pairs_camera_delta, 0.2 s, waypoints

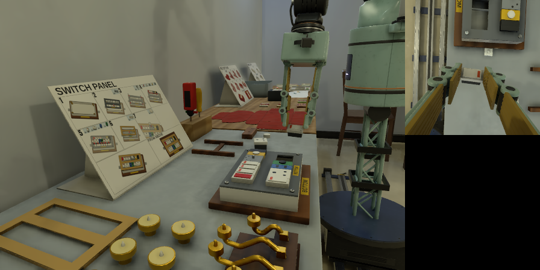R 275 -46 785, -10 99 7, -89 -12 43, 43. Base. Camera 304, -5 -96 -26

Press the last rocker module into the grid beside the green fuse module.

position x=-55 y=+16 z=-98 rotation rx=-24.0 ry=-5.7 rz=+7.4 grip=-9 | base forward=+0 left=+1 turn_left=+0.0
